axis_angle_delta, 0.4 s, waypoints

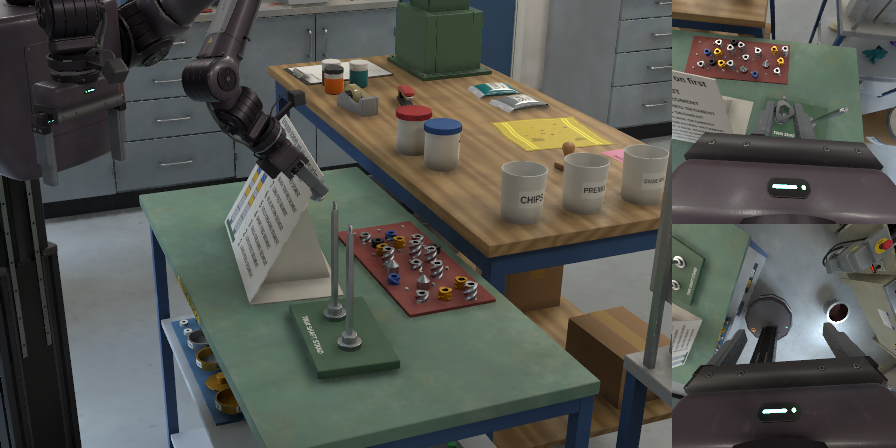R 396 -201 468, 0 0 -100, 0 -100 0, 110. L 439 275 293, 38 55 -74, 82 -57 0, 26. Base. Camera 1398 -1026 924, -53 75 -40, 82 58 0

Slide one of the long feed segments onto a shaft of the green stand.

right position: 0.0 0.1 0.0
left position: 1.8 2.5 -0.2; rotation: 0.04 0.09 -1.00 0.4; gripper: 1.6
base: 0.0 0.0 0.0
